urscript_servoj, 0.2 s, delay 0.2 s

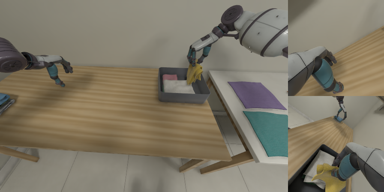R joints 112 50 -81 73 117 -79 -67, 812 -317 1022, 1 -4 -100, 5 100 -4, 5, tips 22 38 154, 31 63 155, 7 63 156. L joints 139 83 -116 120 57 -51 51, 685 430 1015, 14 0 -99, -99 -2 -14, 80, tips 21 -8 153, 30 -108 154, 6 -108 154. Torso joints 441. Base. Head 0 49. Camera 213 0 1394, 66 0 -75, 0 -100 0
servoj([1.9583, 0.8757, -1.4194, 1.2656, 2.0463, -1.3796, -1.1748]) # right
rq_move(244) # right
set_thumb([0.022, 0.038, 0.154]) # right
set_index([0.031, 0.063, 0.155]) # right
set_middle([0.007, 0.063, 0.156]) # right
servoj([2.4176, 1.4410, -2.0308, 2.0889, 0.9874, -0.8899, 0.8931]) # left
rq_move(84) # left
set_thumb([0.021, -0.008, 0.153]) # left
set_index([0.030, -0.108, 0.154]) # left
set_middle([0.006, -0.108, 0.154]) # left
set_torso([0.441])
set_base([0.000, 0.000, 0.0000])
set_head([-0.0012, 0.8507])

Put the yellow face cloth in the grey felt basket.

servoj([1.9452, 0.9056, -1.4179, 1.3029, 2.0378, -1.3736, -1.1709]) # right
rq_move(254) # right
set_thumb([0.024, 0.071, 0.142]) # right
set_index([0.029, 0.043, 0.146]) # right
set_middle([0.007, 0.051, 0.149]) # right
rq_move(85) # left
set_thumb([0.021, -0.009, 0.153]) # left
set_base([0.000, 0.000, -0.0001])
